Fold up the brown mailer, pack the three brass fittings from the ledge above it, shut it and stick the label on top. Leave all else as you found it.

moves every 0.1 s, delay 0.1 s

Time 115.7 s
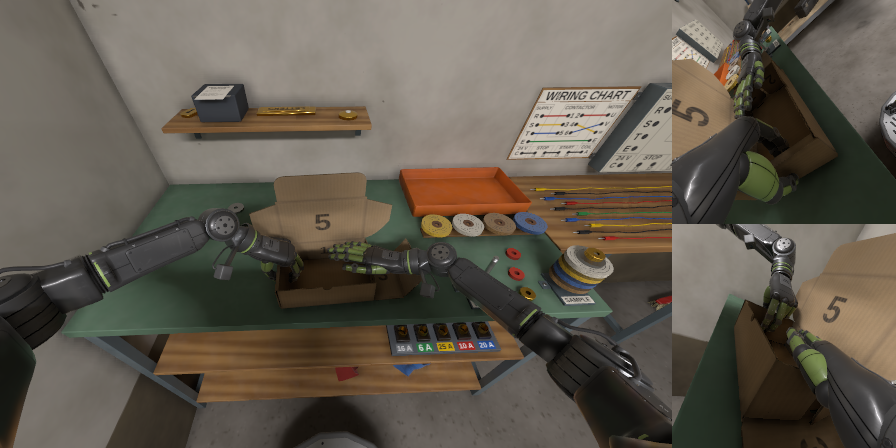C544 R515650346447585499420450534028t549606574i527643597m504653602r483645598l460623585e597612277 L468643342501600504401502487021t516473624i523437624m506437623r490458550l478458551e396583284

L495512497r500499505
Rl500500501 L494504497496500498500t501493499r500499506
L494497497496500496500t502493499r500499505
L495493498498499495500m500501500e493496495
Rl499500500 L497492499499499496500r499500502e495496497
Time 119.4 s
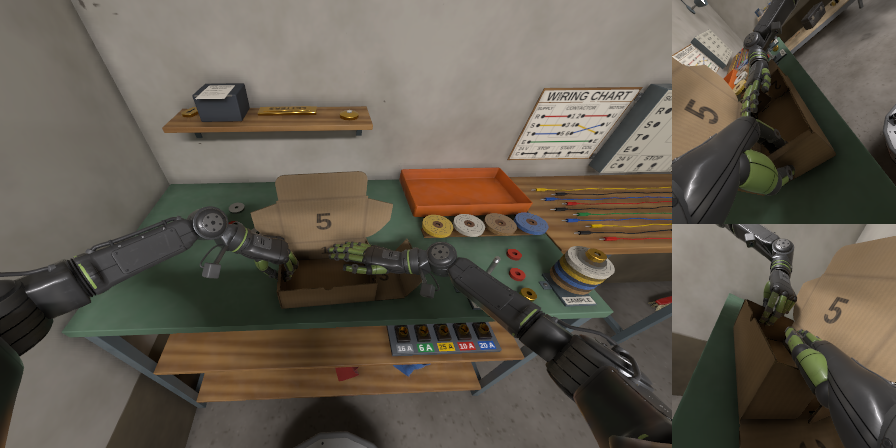C544 R516650346447585499420450534029t552605574i527643597m504653602r483645598l461623585e598612277 L466641341509600503401509487004t515460623i523442624m506441623r490457557l479459552e394583282

Rl498500500 L503519499
L502520499
Rt500500499 L502521499
Rl498500499 L502521499
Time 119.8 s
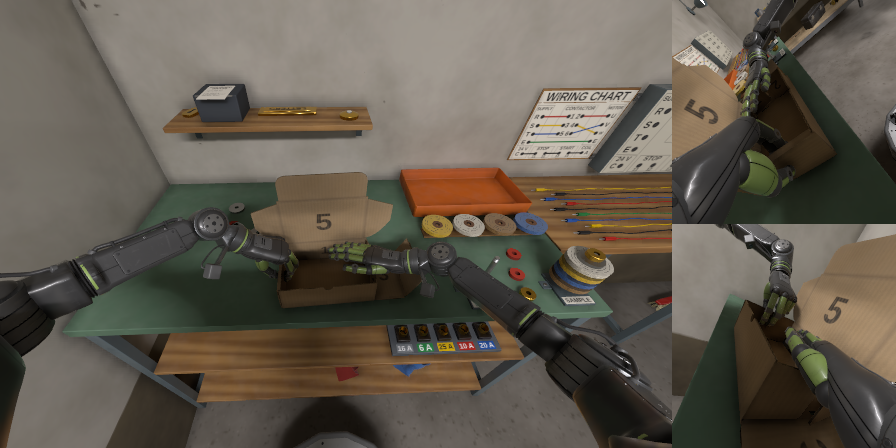C544 R516650346447585499420450534029t552605574i527643597m504653602r483645598l460623585e598612278 L466641342509600504401509487004t516461623i523443623m506442622r490456556l479459551e394584282

Rt501500500
Rt503499501
Rt502499501
Rt500500501 Lt502477490i499506498m500505498l500499500
Rt499500500 L502521499t502480493i499504499m500503499
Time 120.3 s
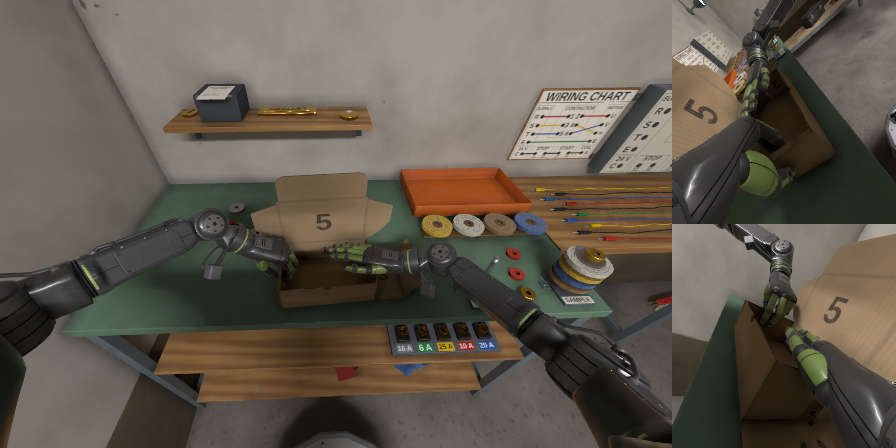C544 R516650346447585499420450534029t552605574i527643597m504653602r483645598l460622587e598612278 L466641342509600504401509487004t516461623i523443623m506442622r490456556l478459551e394584282

Rl499502497 L502522499t501483494i499502499m500502500
Rl499502496 L502523499t501485495m500501500
Rl499502496 Lt501485495i500501500m500499500
Rt501500500l499502495 L501523498t501485495i500499500m500499500
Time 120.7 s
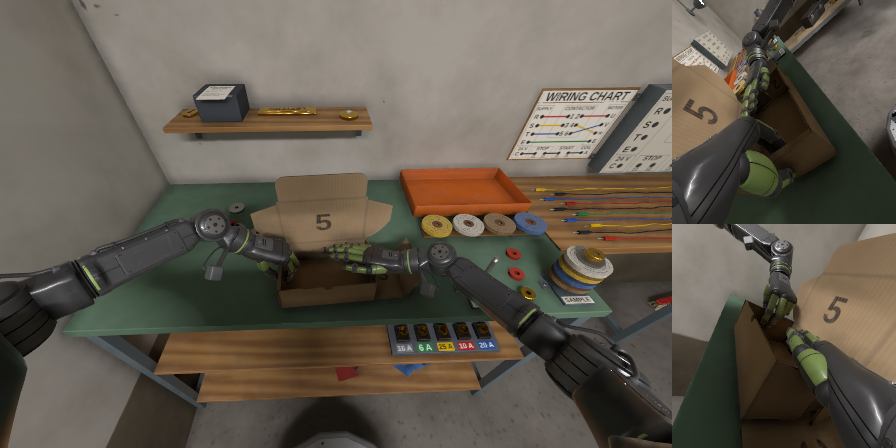C544 R516650346447585499420450534028t550605574i527643597m504653602r483645598l460622587e597612278 L467642342509599505401509487006t516464624i522443623m506442622r490456555l478458551e394584283

Rl499503494 Lt501486496m500499501
Rl498504493 Li500499500m500499501
Rl498504492 Lt501486496
Rl498504492 L500521498t501486496
Rl498504491
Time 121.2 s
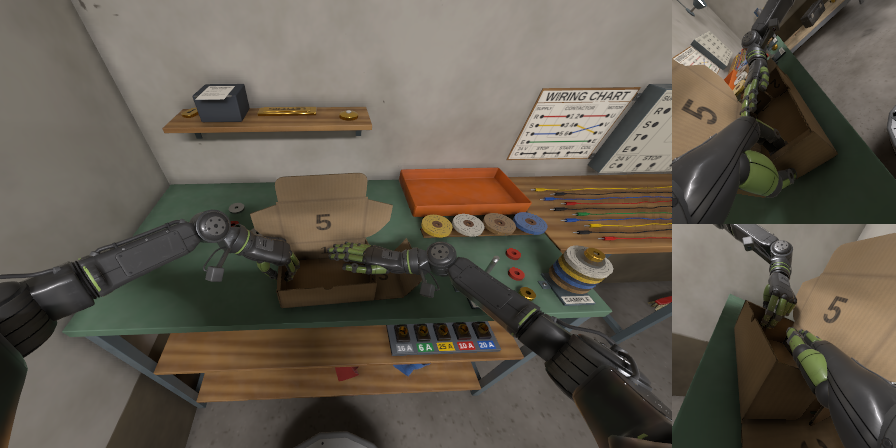C544 R516650346447585499420451534028t550606574i527643597m504653602r483645598l460624584e597612278 L467642342509599506401509487009t515465624i523442623m506441623r490457554l478458551e394584282

Rl497504492 Lt501486496
Rl497504491
Rl497499498
Rl497500499 Li500499501m500499500
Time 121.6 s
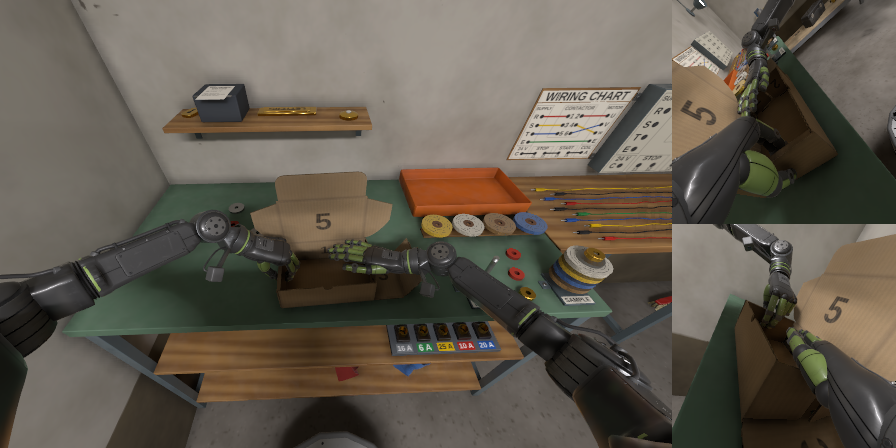C544 R516650346447585498420451534028t550606574i527643597m504653602r483645598l460627578e597612278 L467642342509599506401509487009t515466625i523442623m506441623r490457554l478458551e394584282

hold
Rt501499501l497499502
hold
Rl498498503
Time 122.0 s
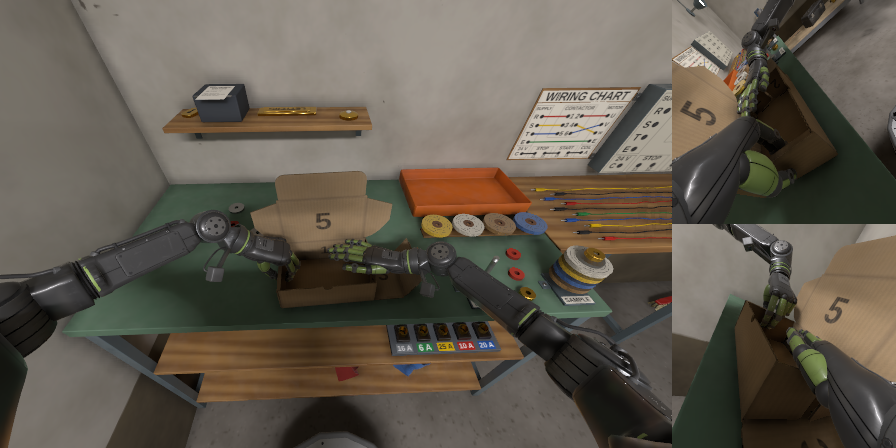C544 R516650346447585498420451534028t550606574i527643597m504653602r483645598l460627577e597612278 L467642342509599506401510487010t515466625i523441624m506440623r490457554l478458551e394584282

Rl498498503
Rl498498504
Rl498498503
Rl498498503
Rl498497504
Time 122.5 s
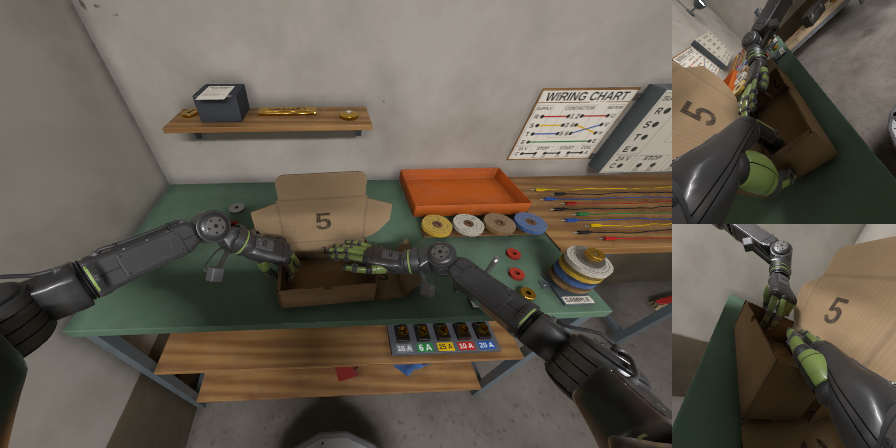C544 R516650346447585499420450534028t551605574i527643597m504653602r483645598l459625581e597612278 L467642342509599506401510487010t515466625i523441624m506440623r490457554l478458551e394584282

Rt501500500l498497504 Lt501486496
hold
Rl499499501
Rt500500499l499499501
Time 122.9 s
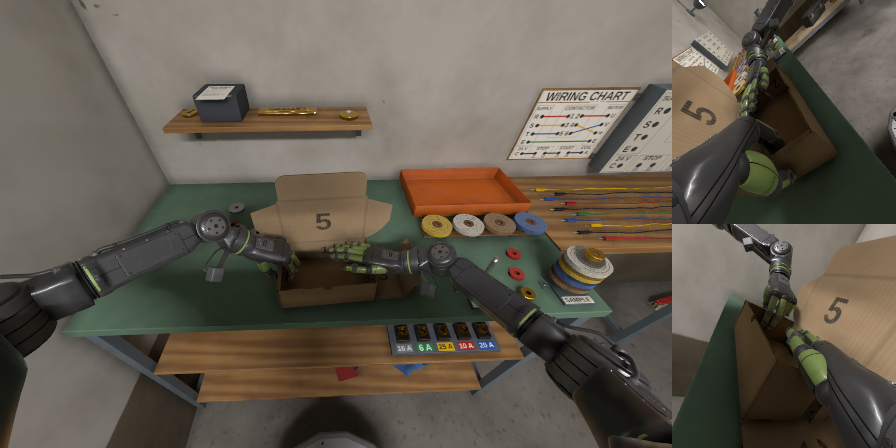C544 R515650346447585499420450534028t550606574i527643597m504653602r483645598l459623584e597612278 L467642342509599506401510487010t515466625i523441624m506440623r490457554l478458551e394584282

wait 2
Rl499499501
Rl500499501
Rt501500501
Rl500499501 L499520498t501487496
Rl500499502 L499517498t500493498i501498501m500498501l501501502
L500513498t500503499i501494501m500495502r500502506l501501503
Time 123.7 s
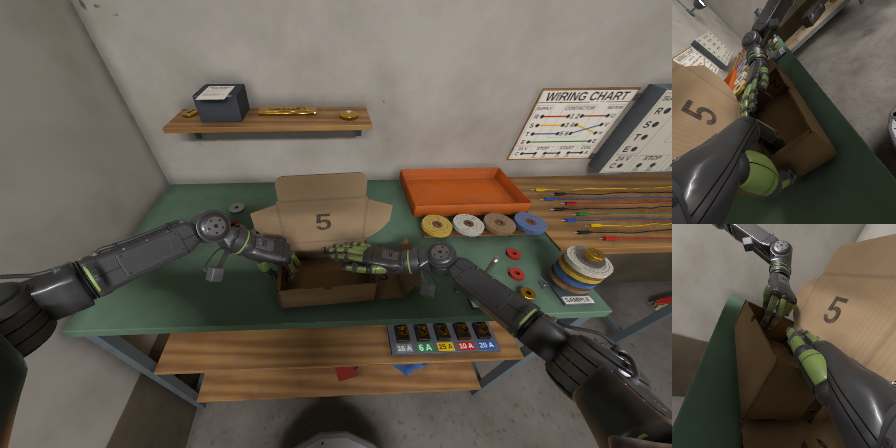C544 R515650346447585499420450534028t551606574i527643597m504653602r483645598l460622585e597612278 L467642342509599506401509487010t515466625i523441624m506440623r490457554l478458551e394584282

Rt501499500l500500501 L500507498t500508500i501492501m500493502r500502508l501501505
L500502498496500499500t500508500r500502509l500501504
L499497499497500497500t500506500r500501508
Rt501499501 L499495499499500493500t500502500r500501506l500500502
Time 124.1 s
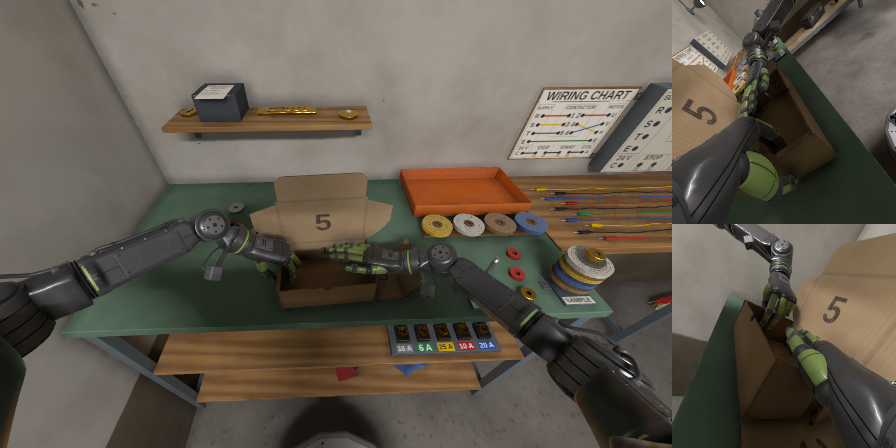C544 R515650345447585499420450534028t552605574i527643597m504653602r483645598l461622587e598612276 L467641340510599503401510487025t515473625i524433625m506433625r490459561l478460556e394584281

Rt500500501l499501499 L499496500500500488500r500500506l500500502
L498500500501500487500r500500503
Rt499500500l499501498 L497505500501500490500r500500501l500500501
Rt498500500 L499506500501500494500l501500501
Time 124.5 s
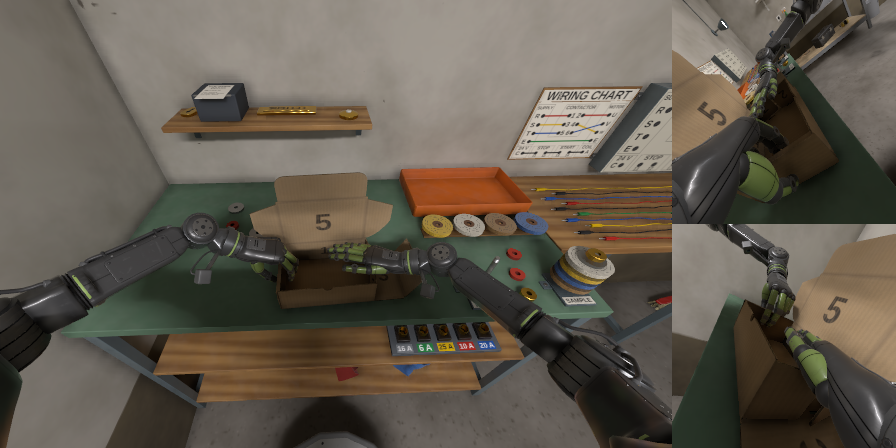C544 R516650345447585499420450534029t553605575i527643597m504653602r483645598l461622586e598612276 L467640340525597504404526487026t515474624i524433625m506433625r490460567l478460558e392588277

L499506500
Rl498502497 Lr500501500
Ll500501501
Rl498502496
R500511497t501500500l498502496
R499509498l498502496
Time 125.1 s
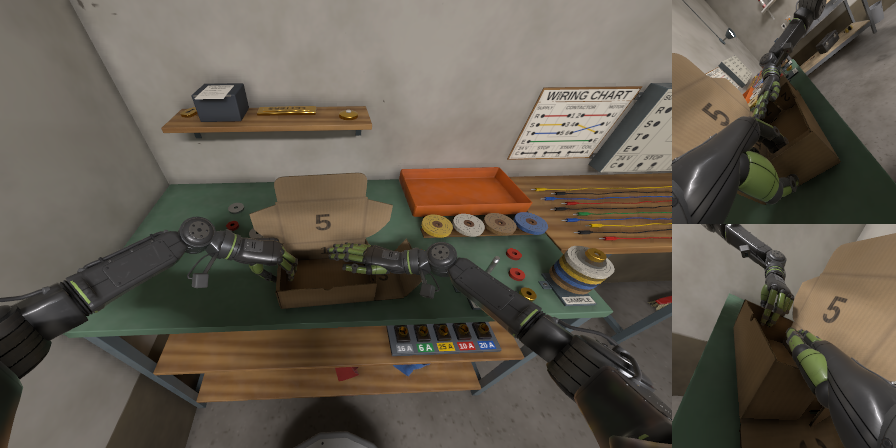C544 R515650345447585499420450534028t550605574i527643597m504653602r483645598l461621587e598612276 L467641341529596506405529488026t515474624i524433625m506433625r490459566l479461559e392590276

R499505499498501502500l498502495e500500500
R499499499l498503494e502498500 L499505500498499500500r500501501
R500493499l498504493
R499486499l498504492
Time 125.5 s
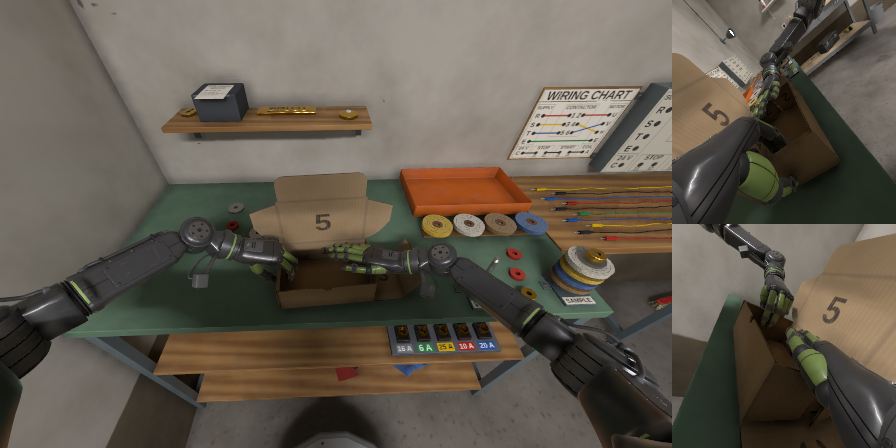C544 R515649345447585498421450535028t551605574i527643597m504653602r483645598l460623586e599611276 L467641340529596505405530487026t515474624i524433625m506433625r490460565l478461559e392590275

R502476498499500501500t503500500l498504492 Lr500501502
R509464495t504499500l499503495
R517456492l500502497
R525455491l501500500 Lr500501502
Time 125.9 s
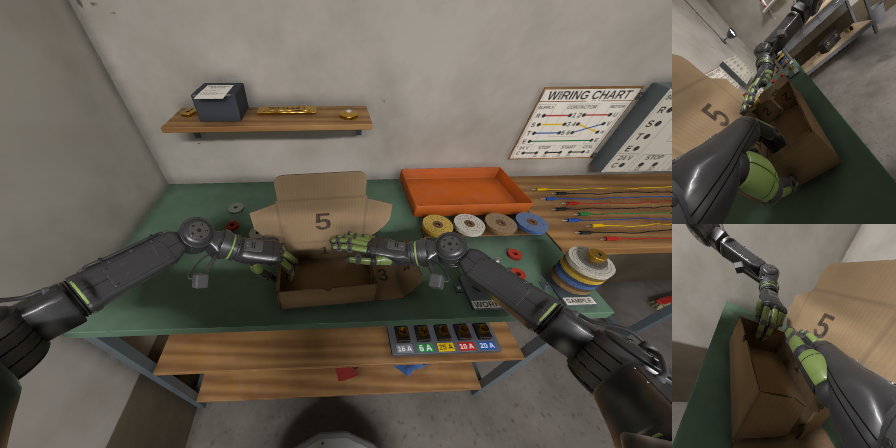C544 R518638343446584498421450536029t554604574i527643597m504653602r483645598l459625583e603607276 L467641340529595505405530487026t515474624i524433625m506433625r490460565l478461559e392590275

R528459491
R523469493
R515479495e513486495 Lr500500502
R507489497l500501498
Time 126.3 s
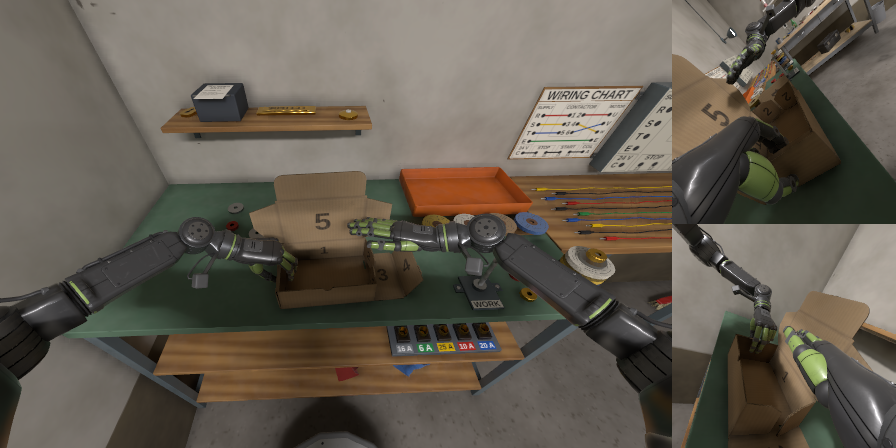C544 R528623340446584498421450536029t555604574i527643597m504653602r483645598l460623585e613599272 L466641340529596506405530487026t515474624i524433625m506433625r490461565l478461559e391590275

hold
Rl500501499
R499500500
hold
Rl500501498
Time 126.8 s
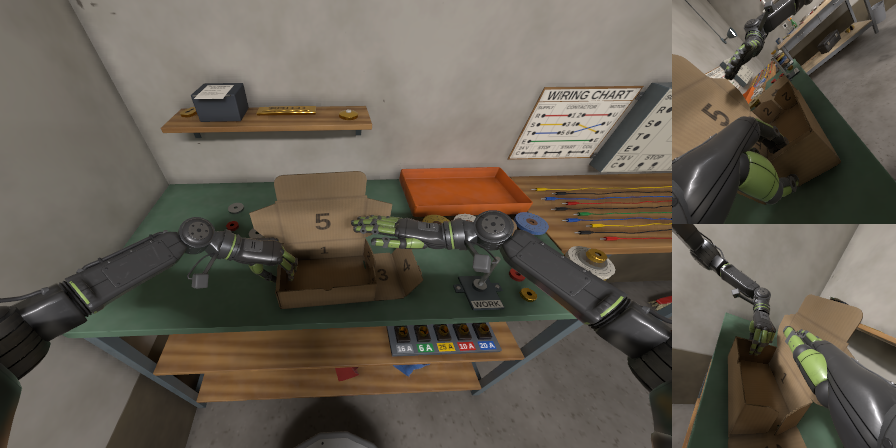C544 R529621339446584498421450536029t555604574i527643597m504653602r483645598l460623585e615596271 L467641340529595506405530487026t515474624i524433625m506433625r490460566l478461559e391590275

R499500500 Lr500500503
hold
Rl500501499
Rl500502498
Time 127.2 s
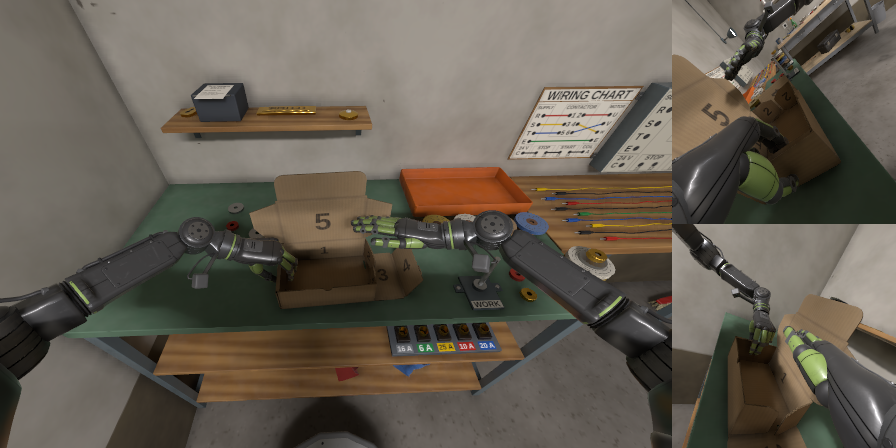C544 R529621340446584498421450536029t555604574i527643597m504653602r483645598l460622586e615597271 L466641340529595506405530487026t515474624i524433625m506433625r490460566l478461559e391590275

Rl500501498
Rl499502498
Rt506496502i500497503m500499501
Rt521476515i499489511m501491508r500486512l499500500
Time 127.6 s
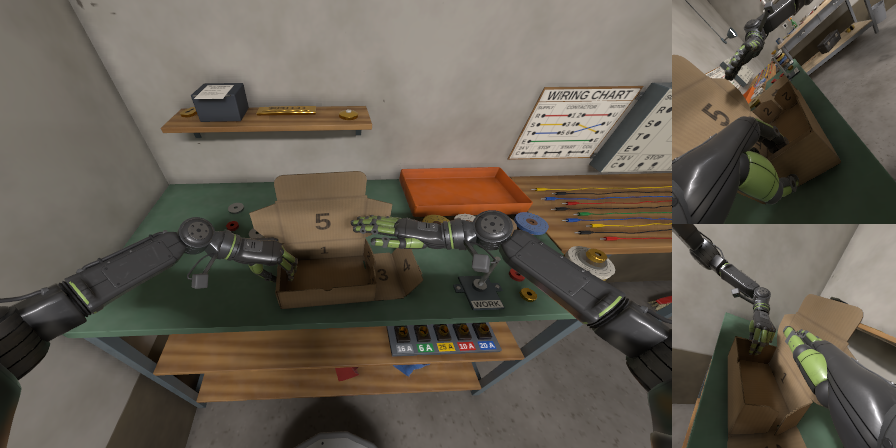C544 R529621340446584498421450536029t555604574i527643597m504653602r483645598l460623586e615597271 L466641340529595506405530487026t515474624i524433625m506433625r490460566l478461559e391590275

Rt520446533i498475521m501476517r503443523l504471519
Rt493420545i497467523m502468519r506406498l513431513
Rt448409536i498475516m501467515r507414457l518420480
Rt446434518i499485507m501477507l513446459 Lr500499502
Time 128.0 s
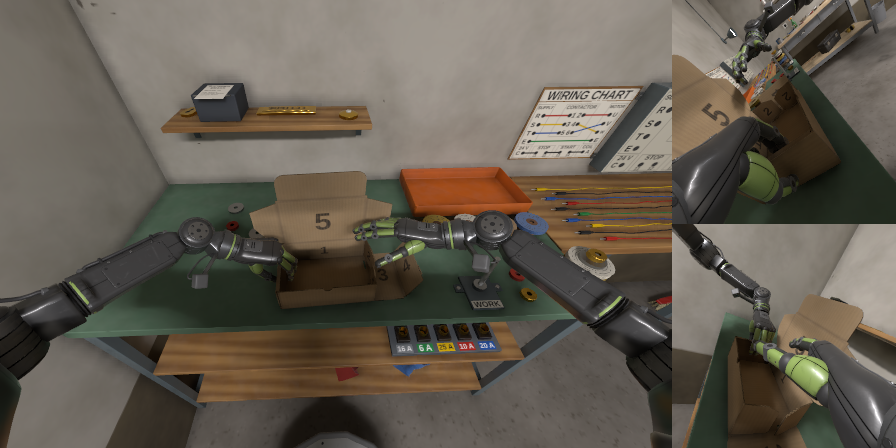C544 R529621340446584498421450535055t575556606i525621617m506631618r486587620l466592603e615597271 L466641340529595506405530487026t515474624i524433625m506433625r490460566l478461559e391590275

Rt462463502m500486502l508482464
Rt487485497m500494500l504499488
R500499500t491500499i500499500m500496500r500500495l501501495 Lr500500502
R506500503502497497500t494514501i500490500m500487501
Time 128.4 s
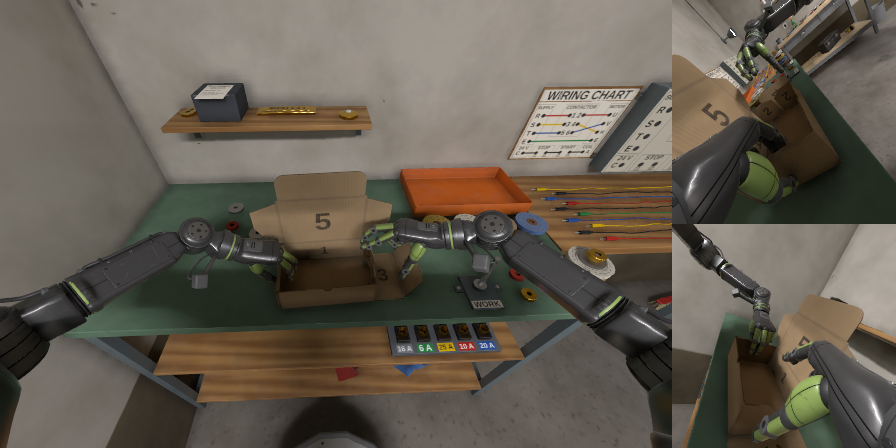C544 R529621340446584498421450536096t521490624i524602626m506607625r490540570l478538562e615597271 L466641340529595506405530487026t515474624i524433625m506433625r490459566l478461559e391590275

R515500508504492492500t495513500m500487500
R521500511505489489500t498512500m500488500
R523500512505488488500t499510500i500493499m500489500
R523501511505489488500t500512500i500490500m500488500
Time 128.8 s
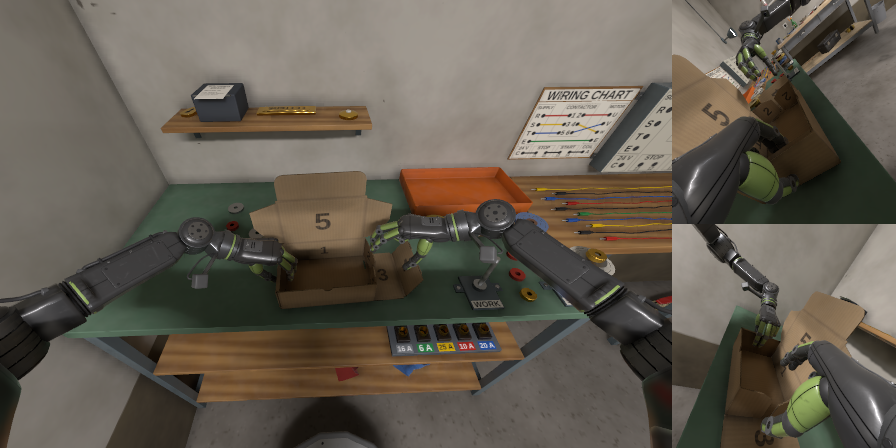C544 R535622343454589497414457525074t515503624i523592626m506593625r490540567l479539560e613595275 L466641340529595506405530487026t515474624i524433625m506433625r490460566l478461559e391590275

R522502511505489488500t500512500i500489500m500488500 Lr500501503
R523505511506488488500t500509500i500489500m500489500
R524508511506489489500t500504500i500498500m500497500r500501499l500500499
R520512507504492492500t500498500i500499500m500499500
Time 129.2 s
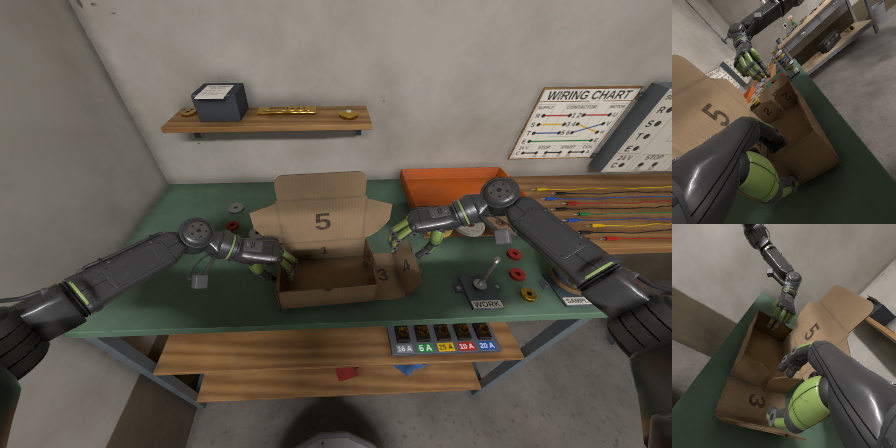C544 R546623348471596498404471506048t515517625i523580626m506579625r490540567l479539560e610590282 L466641340529595506405530487026t515474624i524433625m506433625r490460566l478461559e391590275

R513515503t501504499i500496499m500497499
R505511500500499499500t501516497i499489499m500490498r500500498l501500498
Rt500501500i500499500m500499500r500500501l501500500
R500500500i500501501m500501501
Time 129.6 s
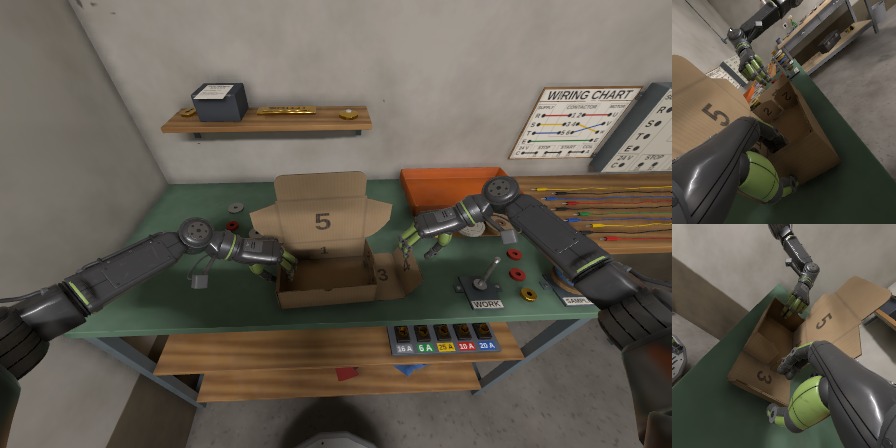C544 R552629350478598500402478498031t516526623i523572625m506572624r490541565l479539558e609590283 L466641340529595506405530487026t515474624i524433625m506433625r490460566l478461559e391590275

Rr500500501
Rt500501500i501497500m500498500l500500501 Lr500500502
R499508499500500503500t500505500i500494500m500495500
R499519499500500507500i500494500m500495500
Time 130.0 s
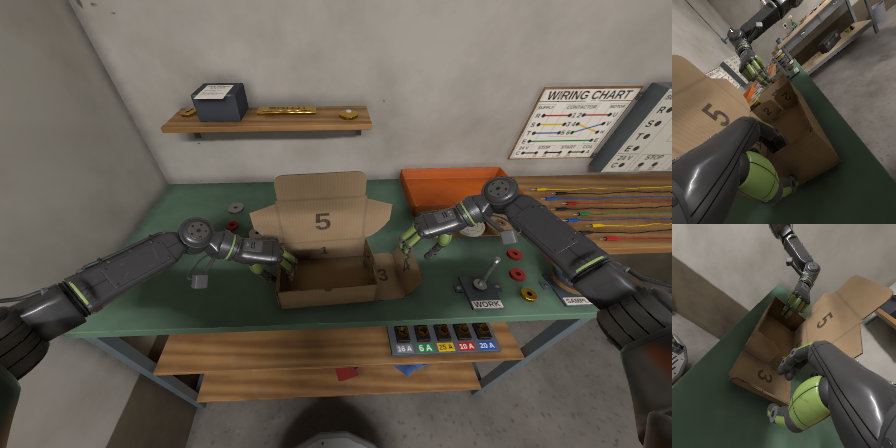C544 R552630350478598500402478498038t515520624i524573626m506574625r490540566l479539559e608591283 L466641340529595506405530487026t515474624i524433625m506433625r490460566l478461559e391590275

R497523499500500506500t500504500i500494500m500495500
R494521499500500503500t500504500i500493500m500495500e495508500
R493514499t500504500i500493500m500495500
R495508499t500504500i500493500m500495500
